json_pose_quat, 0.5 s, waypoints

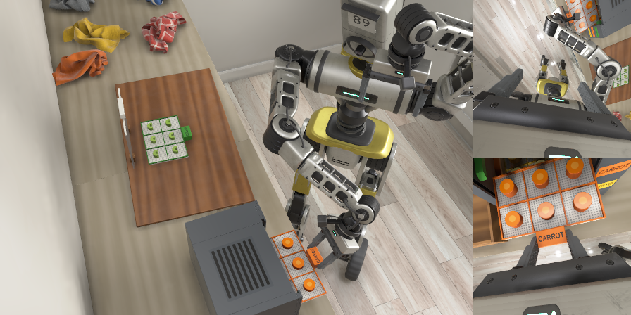R 511 32 118, 35 -39 -85, -74 -68 1, 51. L 330 88 565, 0 0 -100, 0 -100 0, 110. Base. Camera 1175 70 1330, -58 -24 -78, -38 93 0
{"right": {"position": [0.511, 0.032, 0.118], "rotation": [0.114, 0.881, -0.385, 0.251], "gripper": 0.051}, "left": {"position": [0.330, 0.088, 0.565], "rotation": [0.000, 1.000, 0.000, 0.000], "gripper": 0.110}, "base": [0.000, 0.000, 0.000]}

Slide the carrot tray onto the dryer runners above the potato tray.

{"right": {"position": [0.568, -0.032, 0.118], "rotation": [0.115, 0.880, -0.385, 0.253], "gripper": 0.039}}
